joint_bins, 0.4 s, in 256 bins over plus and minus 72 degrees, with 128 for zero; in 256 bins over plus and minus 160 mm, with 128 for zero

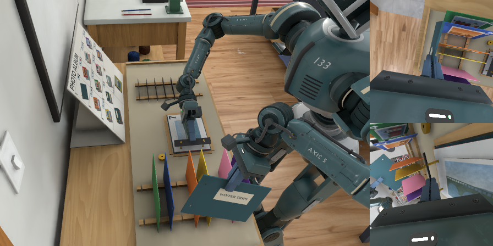R joints 65 49 -94 99 -44 28 10, 439 -46 54, 8 88 -46, -4 -46 -89, 1. L joints 99 66 -85 123 78 -91 -131, 447 283 235, 39 9 -92, -9 -99 -14, 3. Torso joints 419. Base. Camera 698 691 884, -21 -69 -70, -97 25 5

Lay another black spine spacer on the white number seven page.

127 127 127 126 127 128 127 0 128 128 128 128 128 128 128 1 128 128 128 128
